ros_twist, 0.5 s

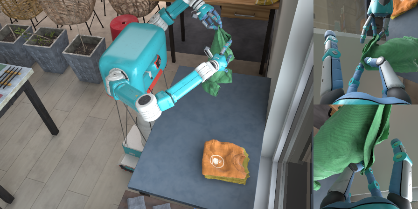R 546 5 423, 29 93 -24, 96 -27 8, 0, tips 0 -7 125, 75 0 122, 0 4 127, -81 0 120. L 471 76 531, 79 -30 -54, -56 -71 -43, 0, tips 0 5 121, 85 0 118, 0 -7 125, -77 0 122. Base. Camera 791 -1125 1369, -35 57 -74, 91 41 -12

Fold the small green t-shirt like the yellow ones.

right_twist: {linear: {x: 0.009, y: -0.043, z: 0.103}, angular: {x: -0.27, y: -0.31, z: 0.01}}
right_gripper: {position: 0.000}
right_thumb: {thumb_x: 0.000, thumb_y: 0.000, thumb_z: 0.000}
right_index: {index_x: 0.000, index_y: 0.000, index_z: 0.000}
right_middle: {middle_x: 0.000, middle_y: 0.000, middle_z: 0.000}
right_ring: {ring_x: 0.000, ring_y: 0.000, ring_z: 0.000}
left_twist: {linear: {x: -0.008, y: 0.014, z: -0.064}, angular: {x: -0.57, y: 0.13, z: 0.01}}
left_gripper: {position: 0.000}
left_thumb: {thumb_x: 0.000, thumb_y: 0.000, thumb_z: 0.000}
left_index: {index_x: 0.000, index_y: 0.000, index_z: 0.000}
left_middle: {middle_x: 0.000, middle_y: 0.000, middle_z: 0.000}
left_ring: {ring_x: 0.000, ring_y: 0.000, ring_z: 0.000}
cmd_vel: {linear: {x: 0.000, y: 0.000}, angular: {z: 0.000}}
